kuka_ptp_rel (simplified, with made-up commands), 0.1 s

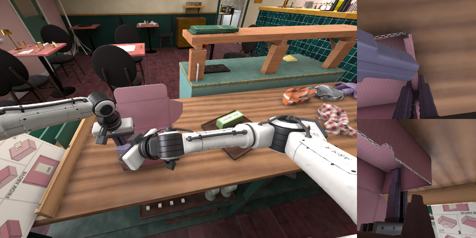R joints 67 22 -88 111 29 -49 55, 477 130 105, 49 66 -57, -77 64 8, 0. L joints 90 27 -105 84 86 -72 58, 542 137 27, 11 0 -99, 0 100 0, 8. Torso joints 340. Base. Head -12 42. Camera 152 -18 515, 73 -16 -67, -21 -98 0

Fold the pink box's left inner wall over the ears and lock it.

R: PTP_REL {A1 -0.71, A2 0.16, A3 -0.17, A4 -0.34, A5 -0.67, A6 0.55, A7 -0.13}
L: PTP_REL {A1 -0.02, A2 -0.29, A3 0.02, A4 -0.44, A5 0.22, A6 -0.27, A7 -0.28}
L: GRIP(7.0)
